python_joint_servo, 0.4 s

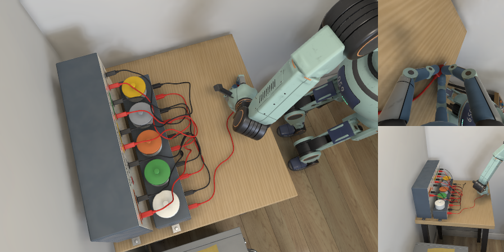R joints -14 40 102 129 -67 34, 417 -66 16, -16 -75 -65, -92 -13 38, 8, tips 0 -12 145, 8 5 144, -11 8 146. Torso joints 229. Camera 668 385 1026, -6 -33 -94, -97 22 -2
arm.servo_j([-0.239, 0.703, 1.781, 2.256, -1.173, 0.592])
arm.gripper.move(0.008)
arm.move_thumb(0.000, -0.012, 0.145)
arm.move_index(0.008, 0.005, 0.144)
arm.move_middle(-0.011, 0.008, 0.146)
torso.move(0.229)

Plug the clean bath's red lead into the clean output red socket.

arm.servo_j([-0.237, 0.707, 1.779, 2.258, -1.171, 0.588])
arm.gripper.move(0.000)
arm.move_thumb(0.000, -0.004, 0.141)
arm.move_index(-0.001, -0.001, 0.138)
arm.move_middle(0.002, -0.003, 0.136)
